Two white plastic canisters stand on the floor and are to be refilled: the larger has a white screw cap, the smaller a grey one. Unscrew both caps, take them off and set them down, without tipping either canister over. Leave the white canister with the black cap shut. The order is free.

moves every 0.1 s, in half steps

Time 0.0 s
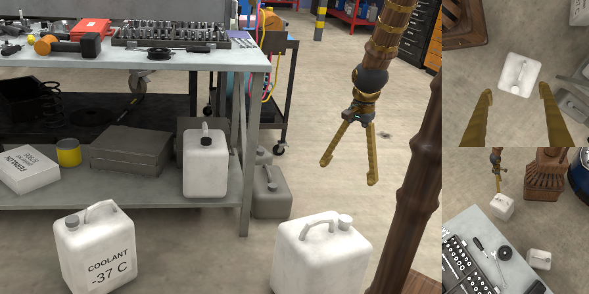C527 R610665517500600500423500564140

R500500500500500500460
R501504502500506500460
R505512504500516500460
R510520508500530500500
R514530512500544500500
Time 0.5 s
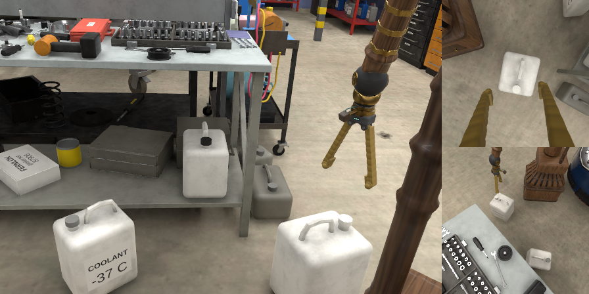C527 R611667518500600500432500574137

R518540515500556500460
R520546518502560499460
R522554521502562499460
R523562523502562499460
R525564522502562499460
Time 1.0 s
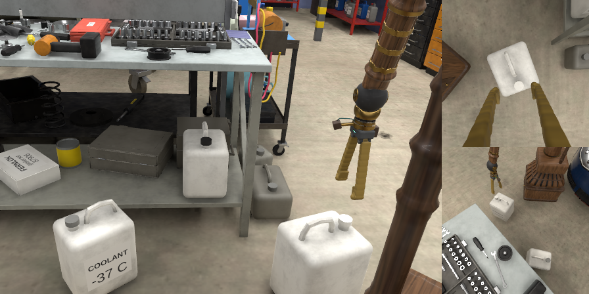C527 R617683524500600499490501599093

R524562520503562500463
R520558518503560500500
R515554514502560499500
R510548510502556499500
R507542507502550499500
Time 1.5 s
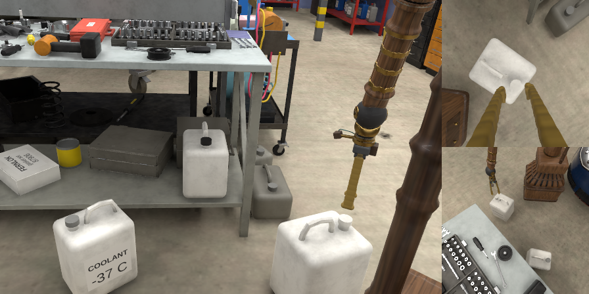C527 R621699528500600500545500589060

R505536504502536499500
R503532500502520499500
R501522502
R500512500500502500500
R500506500
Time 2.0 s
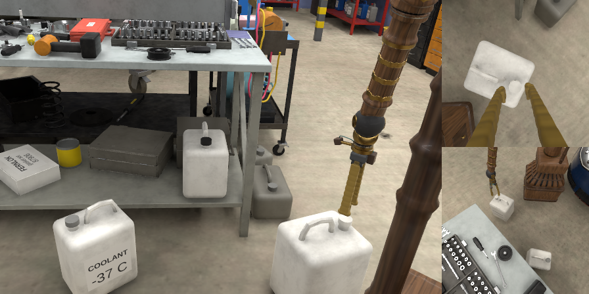C527 R622705528500600500557500582060

R500504500
R500504500
hold
R500500500
R500500500
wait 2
R500502500
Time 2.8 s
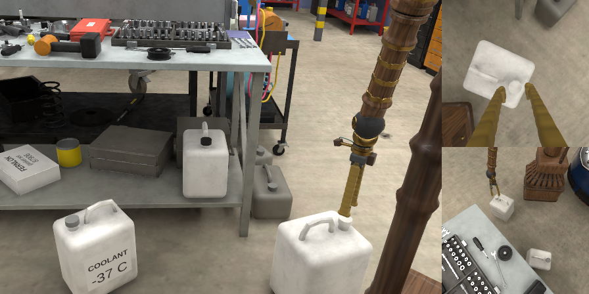C527 R622706528500600500557500582060

R502516499
R503532498
R502542499
R500546497
R500538497
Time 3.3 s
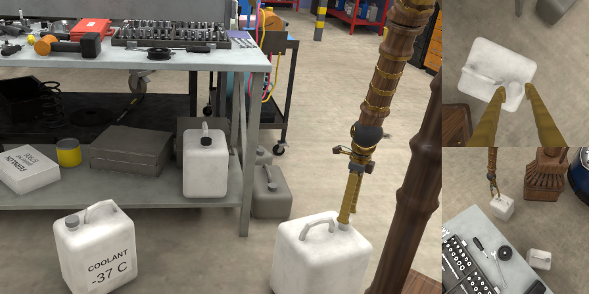C527 R622714528500600499557500582060

R500526500
R500512500
hold
hold
R500498500501500502460
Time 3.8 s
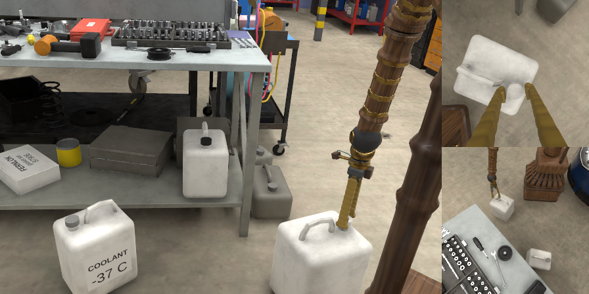C527 R622719527500600500557500582060

R500498500500500500460
R500500500500500500460
hold
hold
R500498500500500500460
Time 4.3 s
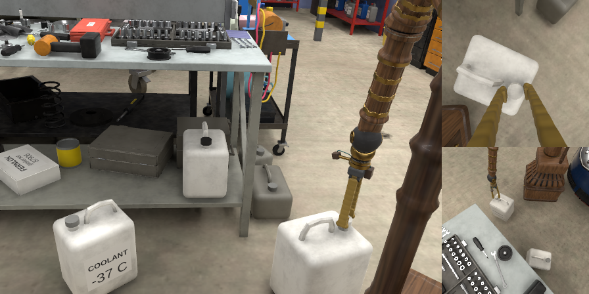C527 R622719527500600500557500582052

R500498500500500500460
R501498502500500500490
R501498502500500500490
R501498502502500499490
R501498502502498499500
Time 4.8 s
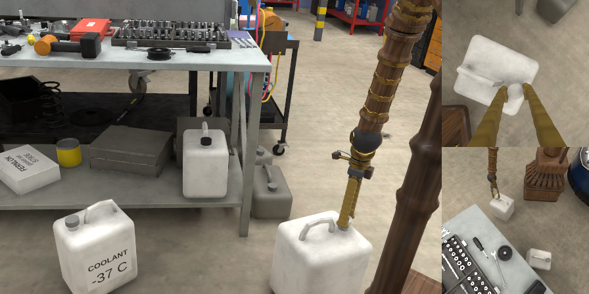C527 R622719527500600500557500582045

R501500502500484500500
R501500502500466500500
R501500502500440500500
R501500502500420500500
R501500502500414500500
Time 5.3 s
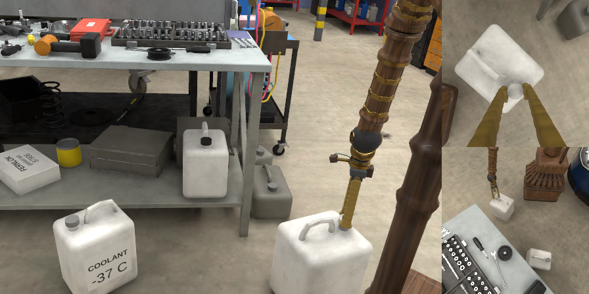C527 R622719527500600500519500598045

R501500502500412500500
R500500500500412500500
R500500500500412500500
R500498500500412500500
R500498500500412500500
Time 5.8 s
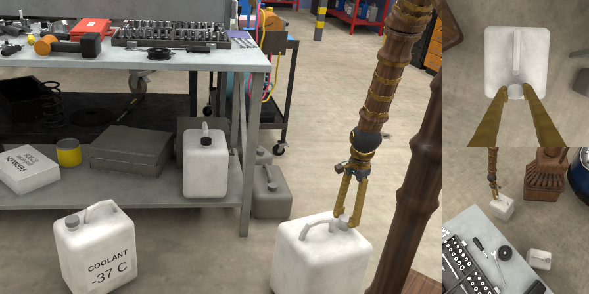C527 R622719528500600500439500579045

R500498500500414500500
R500498500500414500500
R502498499500414500500
R502498499500414500500
R502498499500414500500
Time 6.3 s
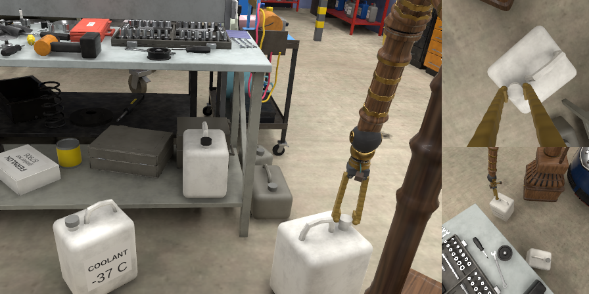C527 R622718528500600500400500508045

R502498499500412500500
R502498499500412500500
R502498499500414500500
R503498500500414500500
R503498500500414500500
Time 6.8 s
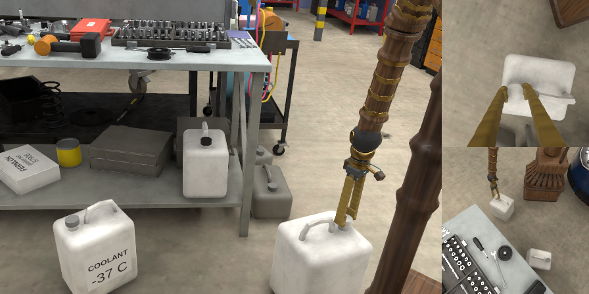C527 R622718528500600500428500431045

R503498500500414500500
R503498500500414500500
R503498500500414500500
R503498500500414500500
R503498500500412500500
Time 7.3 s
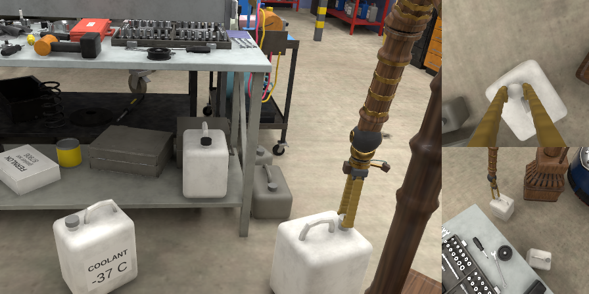C527 R622718527500600500502500400045

R503498500500412500500
R503498500500414500500
R504498502500414500500
R504498502500414500500
R504498502502414499500
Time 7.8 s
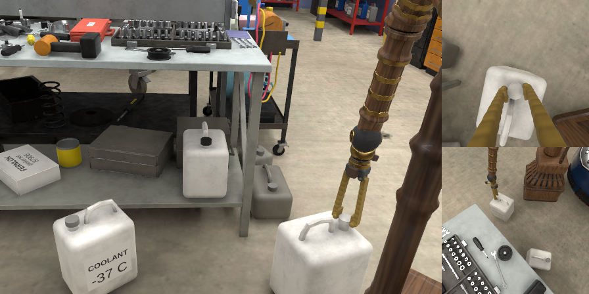C527 R622718527500600500576500435045

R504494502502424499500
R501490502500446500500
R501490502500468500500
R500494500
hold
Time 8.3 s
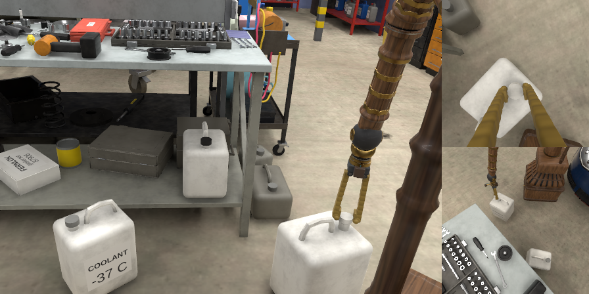C527 R622716528500600500597500474045

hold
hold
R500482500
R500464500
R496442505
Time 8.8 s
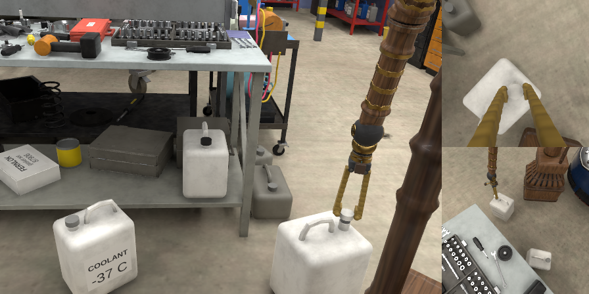C527 R622713528500600500597500474046

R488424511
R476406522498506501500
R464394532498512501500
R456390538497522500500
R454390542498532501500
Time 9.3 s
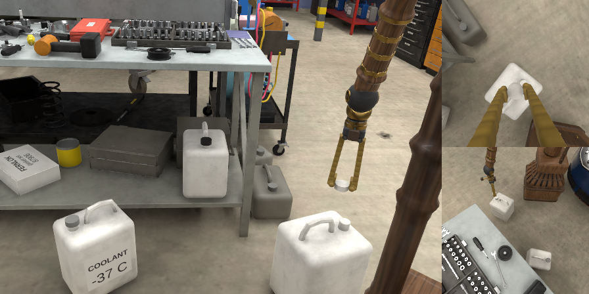C527 R613683535500600500592500462047

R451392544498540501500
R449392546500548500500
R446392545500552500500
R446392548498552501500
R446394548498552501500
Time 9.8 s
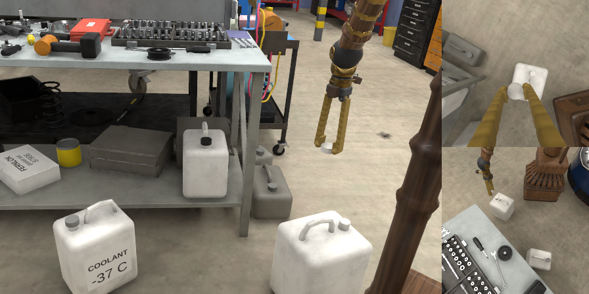C527 R598653548501600500564499424046

R446394548501554502500
R447396547501554502500
R446394548498554501500
R447396549498554501500
R447394549501554502500
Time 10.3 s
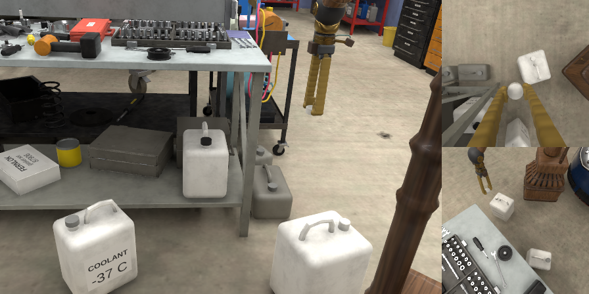C527 R583623562501600500517500401045

R444396549501554502500
R443398552500554500500
R440402557500554500500
R438408558500554503500
R432418567500552503500
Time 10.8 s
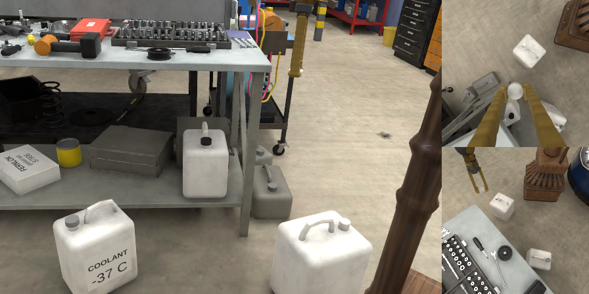C527 R569598575501600500470500405045

R426432576500552500500
R422454584500554500500
R418476589501552502500
R423494588503546500500
R428506582503540500500
